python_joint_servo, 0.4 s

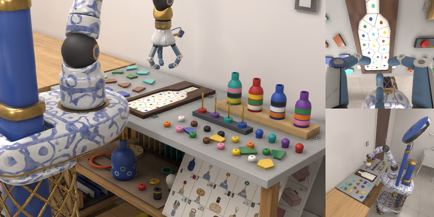R joints -30 25 -24 112 13 47 120, 473 73 142, 0 0 -100, -52 -85 0, 41, tips 0 -30 133, 24 14 132, -24 14 132. Torso joints 518. Base. Camera -812 -1275 708, 64 67 -36, 72 -69 0
arm.servo_j([-0.523, 0.429, -0.419, 1.949, 0.229, 0.812, 2.098])
arm.gripper.move(0.041)
arm.move_thumb(0.000, -0.030, 0.133)
arm.move_index(0.024, 0.014, 0.132)
arm.move_middle(-0.024, 0.014, 0.132)
torso.move(0.518)
base.move(0.000, 0.000, 0.000)

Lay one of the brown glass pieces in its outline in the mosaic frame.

arm.servo_j([-0.660, 0.523, -0.302, 1.782, 0.198, 0.867, 2.070])
arm.gripper.move(0.046)
arm.move_thumb(0.000, -0.031, 0.133)
arm.move_index(0.026, 0.015, 0.133)
arm.move_middle(-0.027, 0.016, 0.133)
base.move(0.000, 0.000, 0.001)
